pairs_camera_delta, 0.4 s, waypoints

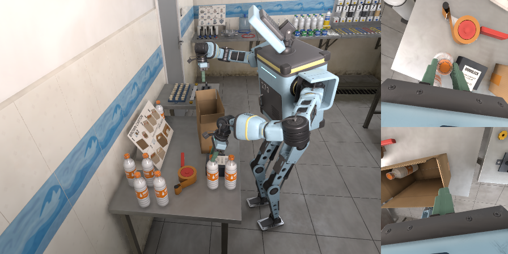R 87 -318 1656, 8 91 41, -10 -40 91, 0. L 112 152 1245, -27 82 51, -7 -54 84, 31. Base. Camera 1044, -7 -83 -56

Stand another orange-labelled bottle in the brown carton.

R: position x=+0 y=+0 z=+0 grip=+1 | L: position x=-2 y=-29 z=-19 grip=-8 | base forward=+0 left=+0 turn_left=+0.0
